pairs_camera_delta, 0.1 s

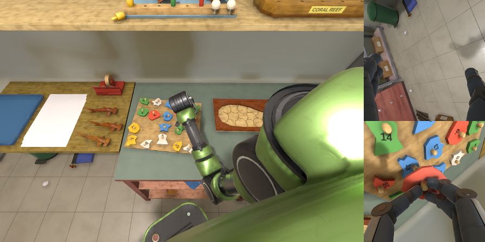R -2 -49 879, -24 -6 97, -80 -55 -24, 3, tips 0 -11 146, 12 12 147, -12 7 146. L -530 636 556, -43 9 90, 68 68 26, 126, tips 0 75 145, 12 -74 147, -12 -74 147. Base. Head -32 56. Camera 819, 0 -56 -83

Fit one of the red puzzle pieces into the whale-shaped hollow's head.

R: position x=+25 y=-6 z=-1 rotation rx=-0.4 ry=-3.0 rz=+32.2 grip=-3 thumb thumb_x=+0 thumb_y=+3 thumb_z=-1 index index_x=+0 index_y=-4 index_z=-1 middle middle_x=+0 middle_y=+0 middle_z=+0 | L: position x=+0 y=+0 z=+0 | base forward=+0 left=+0 turn_left=+0.0
